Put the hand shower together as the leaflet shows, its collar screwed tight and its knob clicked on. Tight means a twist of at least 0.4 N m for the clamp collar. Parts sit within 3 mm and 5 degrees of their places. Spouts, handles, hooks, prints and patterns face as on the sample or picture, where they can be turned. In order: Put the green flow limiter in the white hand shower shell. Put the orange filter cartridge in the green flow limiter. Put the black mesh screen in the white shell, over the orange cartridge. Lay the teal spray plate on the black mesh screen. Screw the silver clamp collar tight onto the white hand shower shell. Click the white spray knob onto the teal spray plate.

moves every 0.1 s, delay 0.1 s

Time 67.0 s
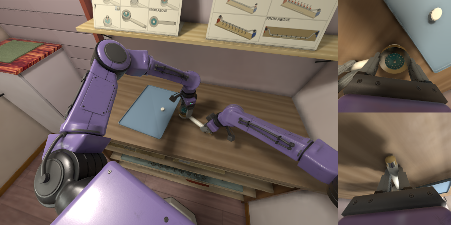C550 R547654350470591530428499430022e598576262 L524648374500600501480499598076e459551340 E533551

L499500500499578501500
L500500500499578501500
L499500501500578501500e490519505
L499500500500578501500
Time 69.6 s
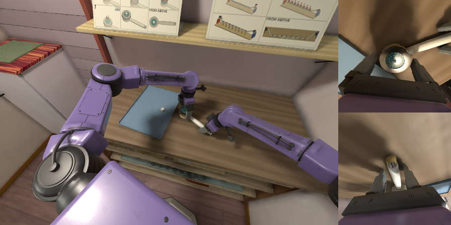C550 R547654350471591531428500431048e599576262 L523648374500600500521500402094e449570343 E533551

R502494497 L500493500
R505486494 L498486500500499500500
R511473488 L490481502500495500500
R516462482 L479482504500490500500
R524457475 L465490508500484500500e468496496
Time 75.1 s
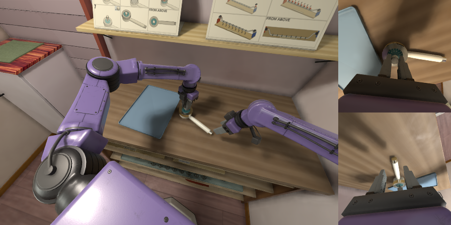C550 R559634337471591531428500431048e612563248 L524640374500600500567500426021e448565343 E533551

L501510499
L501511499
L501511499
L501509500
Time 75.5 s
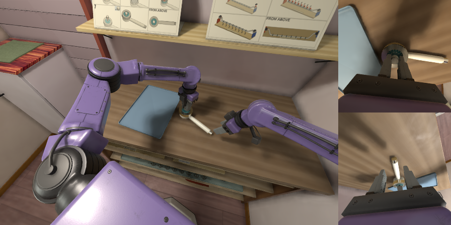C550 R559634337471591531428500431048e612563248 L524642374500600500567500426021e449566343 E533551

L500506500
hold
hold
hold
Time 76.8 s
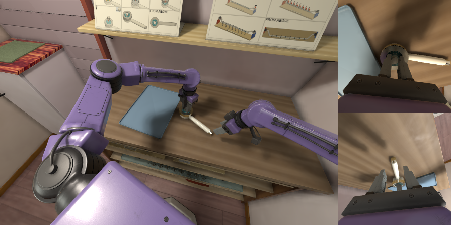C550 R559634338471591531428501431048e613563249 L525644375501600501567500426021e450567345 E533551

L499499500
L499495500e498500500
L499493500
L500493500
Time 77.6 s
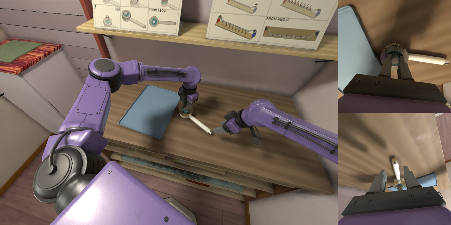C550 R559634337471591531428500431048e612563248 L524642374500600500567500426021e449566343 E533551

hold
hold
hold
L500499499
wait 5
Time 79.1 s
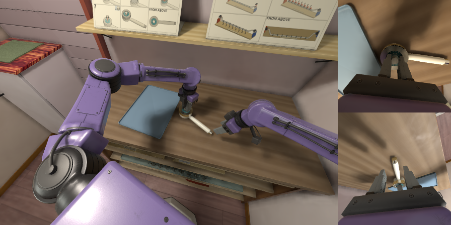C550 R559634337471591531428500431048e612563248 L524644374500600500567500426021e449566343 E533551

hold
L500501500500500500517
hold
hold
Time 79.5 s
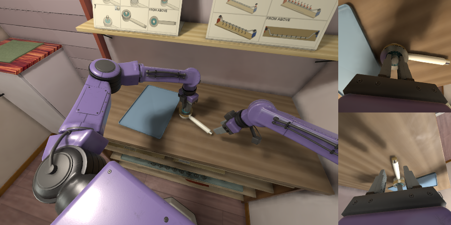C550 R559634337471591531428500431048e612563248 L524644374500600500567500426030e449566343 E533551

hold
L500499500
L499494500
L499488499500500500522
L498477497
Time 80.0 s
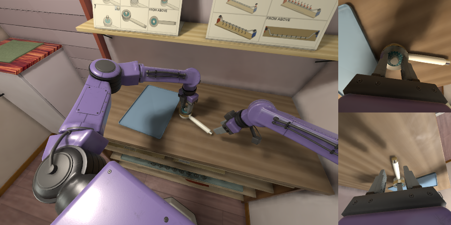C550 R559634337471591531428500431048e612563248 L524644374500600500567500426038e449566343 E533551

L496468495
L493461490
L490459487
L491464486e484486496
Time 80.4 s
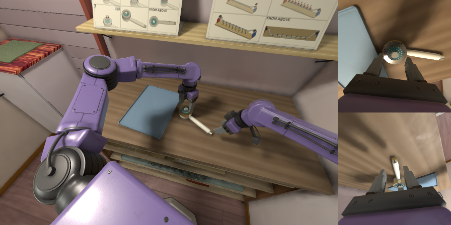C550 R559634337471591531428500431048e612563248 L523634372501600500567500426060e445560342 E533551

L493473489
L496484493
hold
L499498499
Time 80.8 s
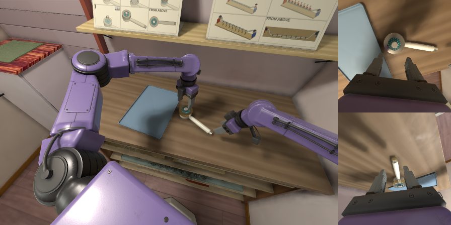C550 R559634337471591531428500431048e612563248 L521626369501600500567500426060e442558341 E533551

hold
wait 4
L500500501
hold
hold
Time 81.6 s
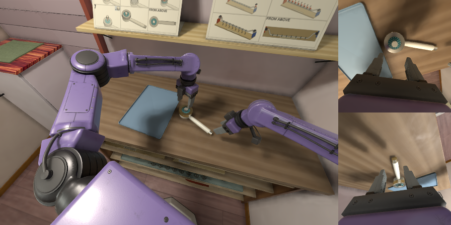C550 R559634337471591531428500431048e612563248 L520625369500600500567500426060e442558341 E533551

hold
hold
hold
hold
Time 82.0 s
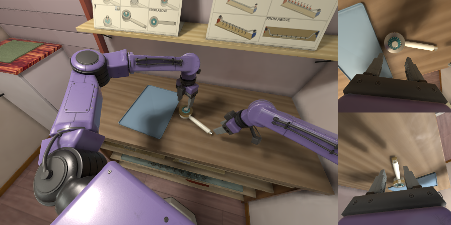C550 R559634337471591531428500431048e612563248 L520626369500600500567500426060e442558341 E533551

hold
hold
hold
hold
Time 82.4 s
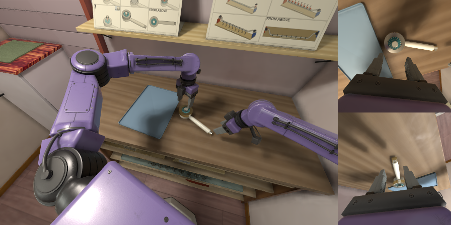C550 R559634337471591531428500431048e612563248 L520626369500600500567500426060e442558341 E533551

done
